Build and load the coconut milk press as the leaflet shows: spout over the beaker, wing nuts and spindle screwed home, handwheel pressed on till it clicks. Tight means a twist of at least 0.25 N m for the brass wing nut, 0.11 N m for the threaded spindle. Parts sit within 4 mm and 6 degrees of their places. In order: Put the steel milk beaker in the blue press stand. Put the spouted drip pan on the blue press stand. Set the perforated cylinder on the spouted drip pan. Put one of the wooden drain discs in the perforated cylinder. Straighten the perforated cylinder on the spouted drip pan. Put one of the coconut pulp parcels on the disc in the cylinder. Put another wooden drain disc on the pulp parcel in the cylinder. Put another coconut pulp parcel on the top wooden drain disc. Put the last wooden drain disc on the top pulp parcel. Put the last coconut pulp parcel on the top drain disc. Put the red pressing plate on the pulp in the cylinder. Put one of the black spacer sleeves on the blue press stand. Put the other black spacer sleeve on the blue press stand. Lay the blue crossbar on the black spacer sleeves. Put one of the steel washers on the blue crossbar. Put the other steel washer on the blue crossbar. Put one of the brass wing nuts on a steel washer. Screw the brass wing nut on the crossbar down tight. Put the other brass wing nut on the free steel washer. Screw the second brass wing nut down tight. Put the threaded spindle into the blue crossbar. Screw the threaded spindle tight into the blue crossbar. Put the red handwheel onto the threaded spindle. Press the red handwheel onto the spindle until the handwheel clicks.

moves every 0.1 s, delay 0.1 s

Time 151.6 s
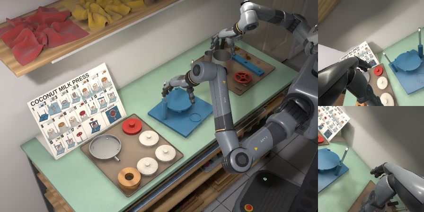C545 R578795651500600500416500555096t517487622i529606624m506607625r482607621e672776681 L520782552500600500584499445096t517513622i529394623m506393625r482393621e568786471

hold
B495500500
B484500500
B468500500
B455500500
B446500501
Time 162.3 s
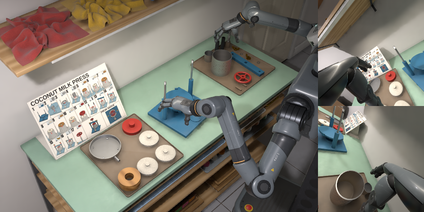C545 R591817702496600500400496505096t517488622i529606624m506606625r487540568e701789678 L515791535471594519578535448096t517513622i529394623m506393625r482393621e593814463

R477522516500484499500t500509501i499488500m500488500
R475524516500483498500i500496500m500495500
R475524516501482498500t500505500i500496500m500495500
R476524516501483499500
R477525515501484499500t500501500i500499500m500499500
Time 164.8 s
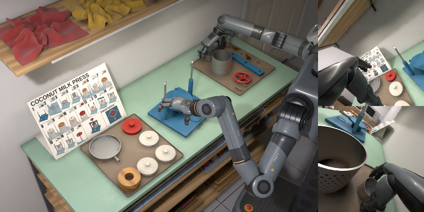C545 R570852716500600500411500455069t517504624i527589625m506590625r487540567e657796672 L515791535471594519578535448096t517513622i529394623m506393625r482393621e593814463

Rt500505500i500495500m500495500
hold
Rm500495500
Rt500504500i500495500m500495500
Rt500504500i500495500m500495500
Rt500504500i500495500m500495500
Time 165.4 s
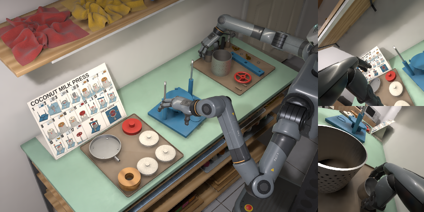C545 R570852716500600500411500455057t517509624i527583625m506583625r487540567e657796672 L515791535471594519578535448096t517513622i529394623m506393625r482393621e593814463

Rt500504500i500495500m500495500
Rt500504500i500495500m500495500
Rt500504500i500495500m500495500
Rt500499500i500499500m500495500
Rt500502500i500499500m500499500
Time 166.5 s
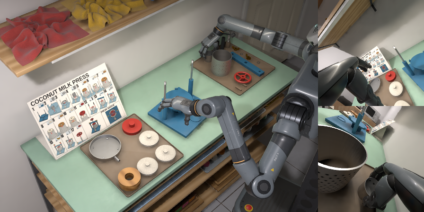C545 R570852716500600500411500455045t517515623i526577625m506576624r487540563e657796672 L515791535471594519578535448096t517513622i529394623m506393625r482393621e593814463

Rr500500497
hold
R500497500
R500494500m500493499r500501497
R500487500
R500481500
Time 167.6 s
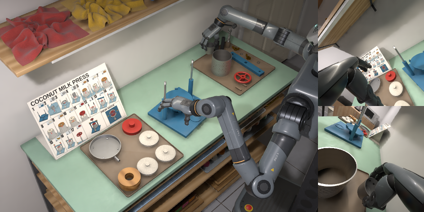C545 R570835716500600500411500455045t517515623i526576625m506575625r486543556e660792675 L515791535471594519578535448096t517513622i529394623m506393625r482393621e593814463

R500457472
R501472458
R500486449
R499496444
R499500443
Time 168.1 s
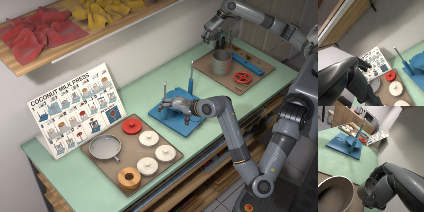C545 R570816696500600501411500455045t517514623i526576625m506575625r486543556e671790678 L515791535471594519578535448096t517513622i529394623m506393625r482393621e593814463

R499500443
R500500444
R500500443t502514498
R500501443499500500500
R497501443
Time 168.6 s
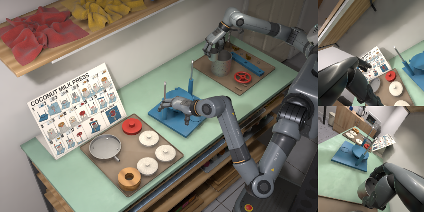C545 R570816665500600500411500455045t517515623i526576625m506575625r486543556e675795678 L515791535471594519578534448096t517513622i529394623m506393625r482393621e593814463

R495503444e490505497
R491505445
R487509445
R482511447
R478514449
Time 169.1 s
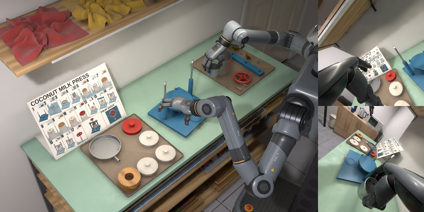C545 R566818638500600500411500455045t517515623i526576625m506575625r486543556e668798675 L515791535471594519578535448096t517513622i529394623m506393625r482393621e593814463

R476516451
R475516452
R475516452
R474517452
R475517454
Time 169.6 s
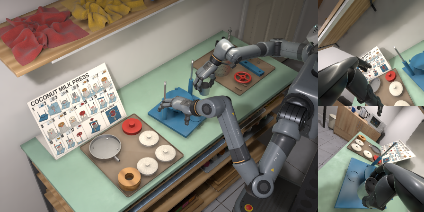C545 R553826612501600500411500455045t517515623i526576625m506575625r486543556e649803666 L515791535471594519578535448096t517513622i529394623m506393625r482393621e593814463

R477517458
R483519467
R490523482
R496526494
R499526499
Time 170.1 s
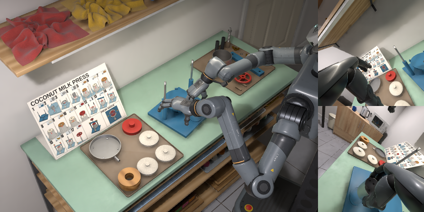C545 R543836592501600500411500455045t517515623i526576625m506575625r486543556e637807653 L515791535471594519578535448096t517513622i529394623m506393625r482393621e593814463

R500519501
hold
R500501500
hold
hold
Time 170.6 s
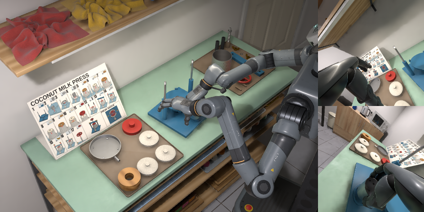C545 R542844592500600499411500455045t517515623i526576625m506575625r486543556e639810652 L515791535471594519578535448096t517513622i529394623m506393625r482393621e593814463

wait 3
R503500501501500501500
R506501502501500502500
R505504501
R502507501
R500507500
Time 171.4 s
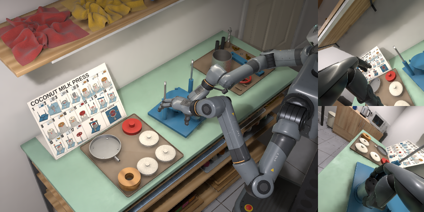C545 R544846593498600500411498455045t517515623i526576625m506575625r486543556e641811653 L515791535471594519578535448096t517513622i529394623m506393625r482393621e593814463

R500506500
hold
R500501500
hold
hold
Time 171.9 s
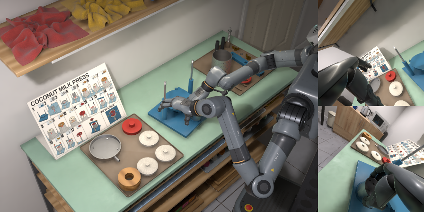C545 R544848593498600500411499455045t517515623i526576625m506575625r486543556e641812653 L515791535471594519578535448096t517513622i529394623m506393625r482393621e593814463

Rt501510499i500494499m500495498
Rt500503500i500498500m500498500
Rt500499500i500501500m500501500
Rt500499500i500502500m500502500
Rt500499500i500502500m500502500
Rt500498500i500502500m500502500
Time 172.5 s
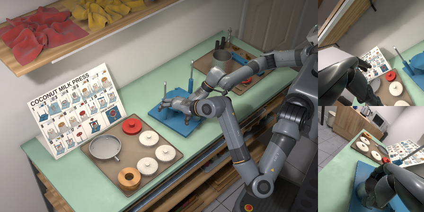C545 R544848593498600500411499455049t517512623i526579625m506577625r486543556e641812653 L515791535471594519578535448096t517513622i529394623m506393625r482393621e593814463

Rt500495500i501505500m500507500r500499502
Rt500492500i501509500m500511500r500499505
Rt500494500m500509500r500499505
Rt500497500r500499505
Rr500499505
Rr500499504
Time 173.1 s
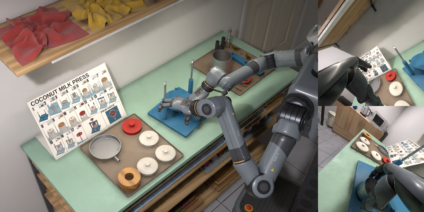C545 R544848593498600500411499455066t517505623i527587625m506588625r487542561e641812653 L515791535471594519578535448096t517513622i529394623m506393625r482393621e593814463

Rr500499503
Rr500499502
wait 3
Lr501508501
Lr503537497
Lr505562472
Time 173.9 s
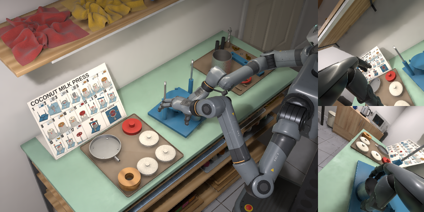C545 R544848593498600500411499455066t517505623i527588625m506588625r487540566e641812653 L515791535471594519578535448096t517513622i529394623m506393625r482398622e593814463

Lr504556453
Lr502529451
hold
Lr500500490
Lr500500496
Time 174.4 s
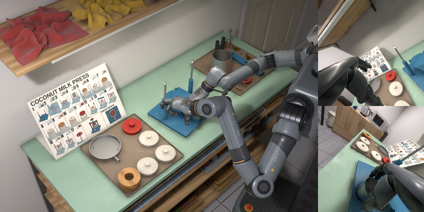C545 R544848593498600500411499455066t517505623i527588625m506588625r487540566e641812653 L515791535471594519578535448096t517513622i529394623m506393625r487460570e593814463

R500496500 L493506501500499500500t500495501i499505501m500506500r500500498
R500490500 L481516502501498501500t500489502i499511501m500511500
R500482500 L469526502501496502500t500487502i499511501m500512500
R501474501 L462533503501495502500t500488501i499512500m500512500
R506471509500502501500 L459536504501495503500i499512500m500512500
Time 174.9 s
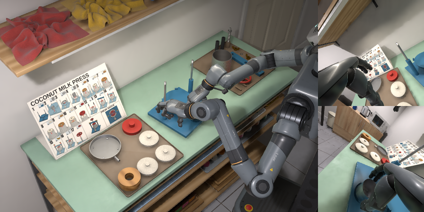C545 R544844593498600500411498455066t517505623i527588625m506588625r487540566e640810653 L508797535470593519580536451085t517505623i528404625m506403625r487460567e592815465

R516474524500506502500e517493520 L458537503501495503500i499511500m500512500
R525478536499509503500 L458536504501495503500t500497498i499511500m500512500
R529481542499511503500 L458536505501495503500t500492499i499512500m500512500
R529483543499511503500 L457537504501495504500t500489500i499512500m500512500
R529483543499511503500 L457537503501495504500t500488500i499512500m500512500
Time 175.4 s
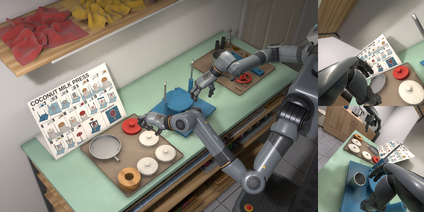C545 R553831606494600500406494466066t517505623i527588625m506588625r487540566e651808663 L485817537465592518582539459056t517494624i526422625m506421625r487460567e588820472

R529483543499511503500 L457537503501494503500t500489500i499511500m500512500
R530483543499511503500 L457536504501494503500t500490500i499506500m500505500
R530483543499512503500 L458536504501495503500t500490500i500504500m500505500
R529483543499512503500 L459535504501495504500t500489500
R528484543499511502500 L467532503501496503500t500493498i500506498m500506498r500500499
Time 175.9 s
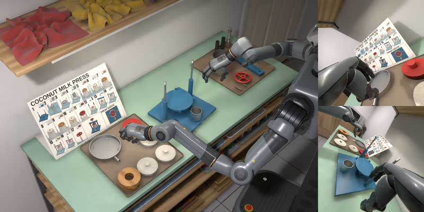C545 R569821629487599500402487486066t517505623i527588625m506588625r487540566e674807673 L462837539459590516584544468026t517478624i525435625m506435625r487460567e580824487

R528484544499511503500 L479529502501497502500t500499500i500501500m500501500r500500501
R528483544500511503500 L491520501t500499500i500501500m500501500r500500501
R528483544500511503500 L498508500t501486497i500505499m500505498r500500499
R526483545500512503500 L500501499t500499500i500499500m500499500r500500499
R525484546500512503500 Lt500500501
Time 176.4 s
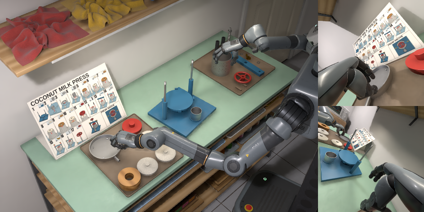C545 R585811655480598502402480509066t517505623i527588625m506588625r487540566e702799675 L452849540456589515584546472008t517465622i525441624m506441623r487460566e576825496

R525484545501511503500 Lr500500501
R526484544501511503500
R529484542501512503500
R532484540501512503500
R535483537502511503500
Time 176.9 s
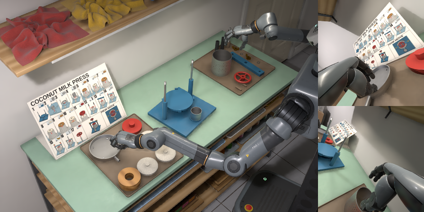C545 R597804676476597507407475528066t517505623i527588625m506588625r487540566e716796671 L452849540456589515584547472015t517469624i525437625m506437624r487460567e576825496

R537483535502512503500
R538483534502512503500
R538484533501511503500
R534486529501510502500
R526489522501508501500
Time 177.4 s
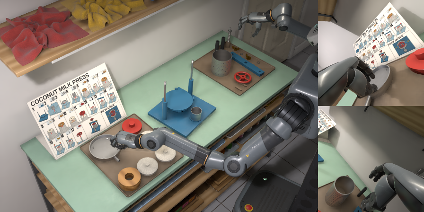C545 R619793697471594516418467547066t517505623i527588625m506588625r487540566e729803660 L452849540456589515584547472015t517469624i525437625m506437624r487460567e576825496

R517493515501505501500
hold
hold
R500500500
hold
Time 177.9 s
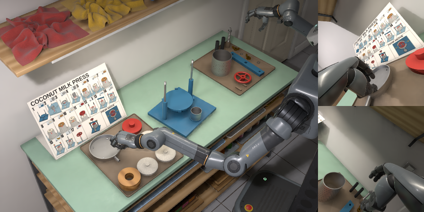C545 R625791702471594519421466551066t517505623i527588625m506588625r487540566e730804659 L452849540456589515584547472015t517469624i525437625m506437624r487460567e576825496

R500500500
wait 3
L500506499
L501513497500499500500
L501515497
L501512499
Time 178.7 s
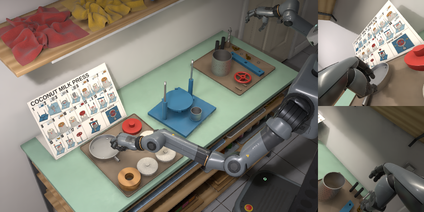C545 R625791702471594519421466551066t517505623i527588625m506588625r487540566e730804659 L452853539456589515584546473015t517469624i525437625m506437624r487460567e577825497

L500510500
L500510500
L500506500
hold
Lt500497500i500502500m500502500
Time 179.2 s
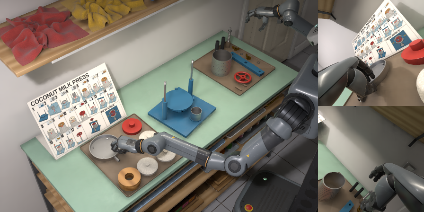C545 R625791702471594519421466551066t517505623i527588625m506588625r487540566e730804659 L452857539456588515584547473014t517467624i525437625m506437624r487460567e578827498

Lt500495500i500505500m500504500
Lm500504500
Lt499501500i500505500m500505500
Li500505500m500505500
Li500505500m500505500
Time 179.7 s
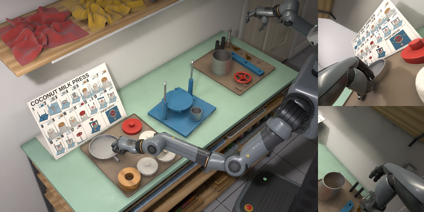C545 R625791702471594519421466551066t517505623i527588625m506588625r487540566e730804659 L452857539456589515584547473004t517464623i524443625m506443625r487460567e578827498

Li499505500m500505500
Lt501494498i500503498m500503498r500500499
Lt502481493i499509496m500508495r500500497
Lt504469485i499515492m500513491
Lt504469484i499516492m500515491r500500497
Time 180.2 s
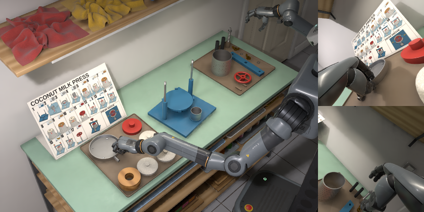C545 R625791702471594519421466551066t517505623i527588625m506588625r487540566e730804659 L452858539456589515584546473000t517461622i524447624m506446624r487460565e578827498

Lt505470485r500500497
Lt505471486r500500497
Lr500500497
Lr500500497
hold
Lr500499497
L500498500
hold
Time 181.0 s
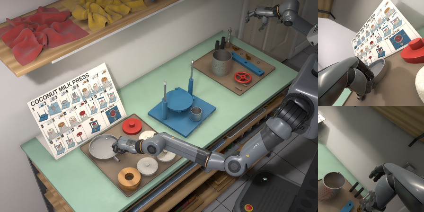C545 R625791702471594519421466551066t517505623i527588625m506588625r487540566e730804659 L452858539456589515584546473000t517460622i524447624m506446624r487460559e578827498

Lr500499499
hold
hold
L500495500
L500490500
L500484500
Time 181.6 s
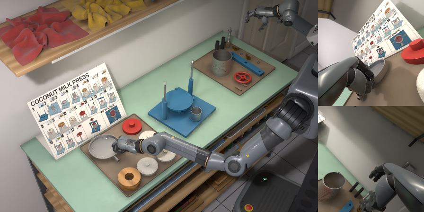C545 R625791702471594519421466551066t517505623i527588625m506588625r487540566e730804659 L452856539456589515584546473000t517460622i524446624m506446624r487458557e578826498

L501478500
L504472502
L509468506
L518465514500499501500
L525462520500499502500
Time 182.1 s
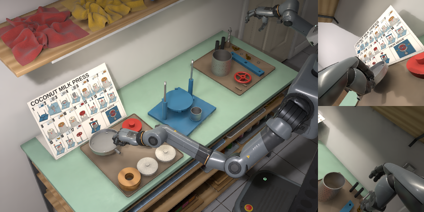C545 R625791702471594519421466551066t517505623i527588625m506588625r487540566e730804659 L454843541456589514584546473000t517459622i524446624m506445624r487458557e577825495

L528460522501499502500
L529457523
L530458523500499501500
L530459524500499501500
L530459524500499501500
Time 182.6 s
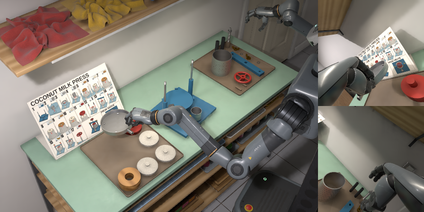C545 R625791702471594519421466551066t517505623i527588625m506588625r487540566e730804659 L471820554454588514584548475000t517459622i524446624m506445624r487458557e580828496

L530458524500499501500t505473486i499518491m500516490r500499500
L530457524500499502500
L530457524
L531458524500499501500
L532461525501499501500
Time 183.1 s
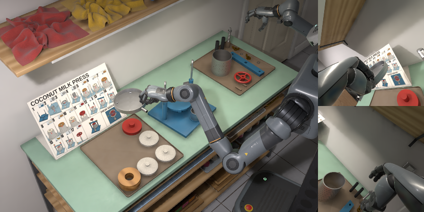C545 R625791702471594519421466551066t517505623i527588625m506588625r487540566e730804659 L487798566452587513584550477000t517459622i524446624m506446624r486457557e575826503

L534466528501499501500e487491518
L537472530500499501500
L540480532500499502500
L543487534500499502500
L544494535500499501500
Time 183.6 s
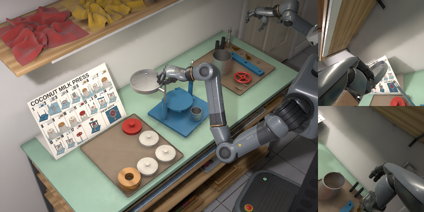C545 R625791702471594519421466551066t517505623i527588625m506588625r487540566e730804659 L507785582450586512583552479000t517459622i524446624m506446624r486457557e571823515

L543497534500499501500
L544499535500499501500e499498526
L544501535500499501500e500497527
L542507533500499501500e504500525
L539516531500499502500e509504520
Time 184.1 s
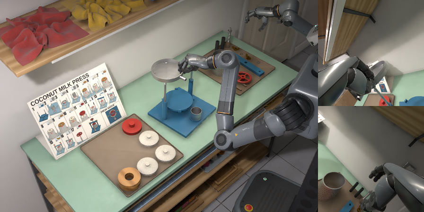C545 R625791702471594519421466551066t517505623i527588625m506588625r487540566e730804659 L528785599449585512583553481000t517459622i524445624m506446624r486457557e571822526

L531530524500498502500e513511507
L521543516e515516493
L510551508501499501500e516519481
L503554503501499501500e516518474
L500555500500499501500e516515473
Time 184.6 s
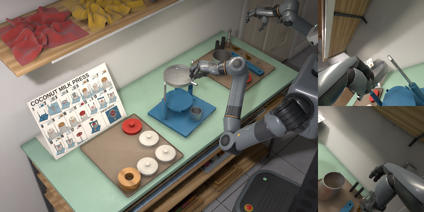C545 R625791702471594518421466551066t517505623i527588625m506588625r487540566e730804659 L540805608446584511582555484000t517459622i524445624m506446624r486457557e578828527

L500554499500499501500e515513475
L500546499e512510480
L500539500e509507485
L501531500500500501500e507505489
L501524499e505503492
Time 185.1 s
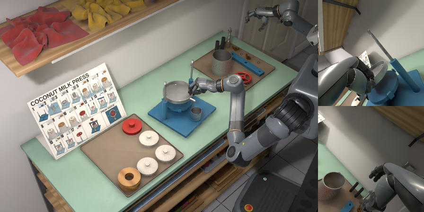C545 R625791702471594518421466551066t517505623i527588625m506588625r487540566e730804659 L540832608446583510582555485000t517459622i524445624m506446624r486457557e585835515

L500513499
hold
hold
hold
hold
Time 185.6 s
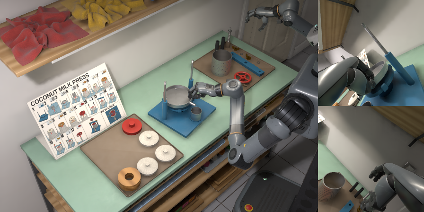C545 R625791702471594519421466551066t517505623i527588625m506588625r487540566e730804659 L540836608446583510582555485000t517459622i524445624m506446624r486457557e586836514

hold
hold
L501501500500501501500
L502504500500502501500t503473487
L502506500500503501500
L502505501500503502500
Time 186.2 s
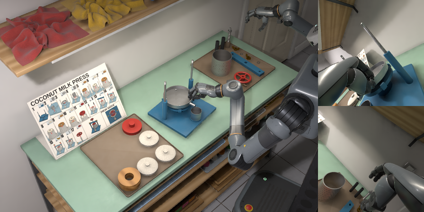C545 R625791702471594518421466551066t517505623i527588625m506588625r487540566e730804659 L540837608446583510582555483000t517459622i524445624m506446624r486457557e586836513

L501505500
L500504500
L500502500
hold
L501499499500500500500
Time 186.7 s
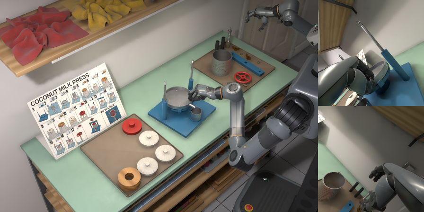C545 R625791702471594518421466551066t517505623i527588625m506588625r487540566e730804659 L540840608445583512580556481000t517459622i524445624m506446624r486457557e586836511

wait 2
L500500500t503479491i499514494m500512493
Lt501493497i500505498m500504498
Lt500501500i500499500m500499500
Lt500501500i500499500m500499500
Lt500502500i500499500m500499500
Lt500502500i500498500m500498500
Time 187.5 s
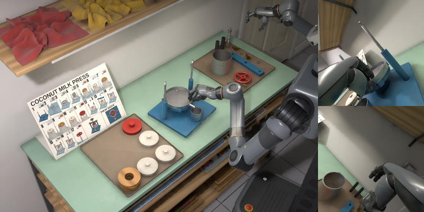C545 R625791702471594519421466551066t517505623i527588625m506588625r487540566e730804659 L541840608445583511581556481003t517462622i524443625m506443625r486457557e587836511

Lt500506500i501495499m500494499r500501501
Lt500508501i501493499m500493499r500501505
Lt500507501i500495500m500495500r500503507
Lt500504501r500502507
Lt500501501r500501505
Lr500500503
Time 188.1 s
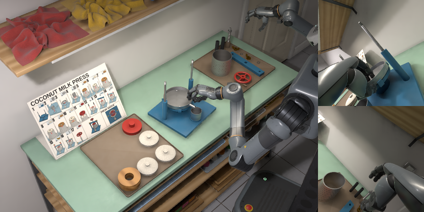C545 R625791702471594519421466551066t517505623i527588625m506588625r487540566e730804659 L541840608445583511580556481017t517470623i525436624m506436624r487460563e587836511

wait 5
L500501500
hold
hold
hold
L500493500
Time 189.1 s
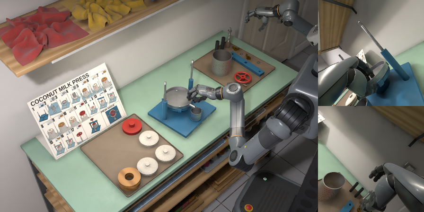C545 R625791702471594519421466551066t517505623i527588625m506588625r487540566e730804659 L541840608445583511580556481017t517470624i525436624m506436624r487460566e587836511

L500486500t500503500i500497500m500497500
L502479502500501500500t500507500i501494500m500494500
L506476507500504499500
L514481519499510499500e492495511
L522489531499515499500e492495513
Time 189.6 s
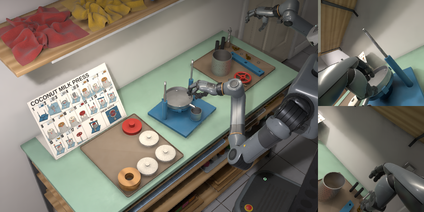C545 R625791702471594519421466551066t517505623i527588625m506588625r487540566e730804659 L542831611446583514580556478028t517476624i526431624m506431624r487460566e584835515

L526494537499518498500e494496515
L526495538500519498500e496497515
L527495539500519498500e496496515
L526494538500519498500e495494517
L526494538500519498500e494493517
